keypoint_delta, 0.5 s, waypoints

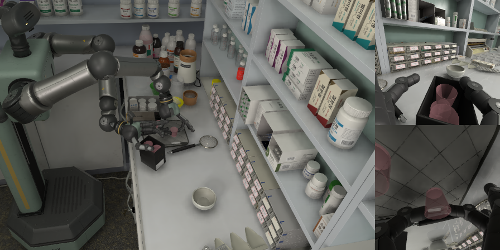R 6 966 1068, 29 89 -35, 92 -14 37, 25, tips 0 -22 128, 23 78 145, 0 21 131, -23 78 145. L -66 869 911, 89 -3 -45, -44 2 -90, 63, tips 0 45 144, 23 -99 132, 0 -36 146, -23 -103 129. Camera 992, 4 65 76, 100 -7 0

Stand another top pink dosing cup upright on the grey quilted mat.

R500503500514498505486503494t500502498i500500499m500497499r500501499 L500500500503500506497500493t500492500i500495496m500499500r500501501
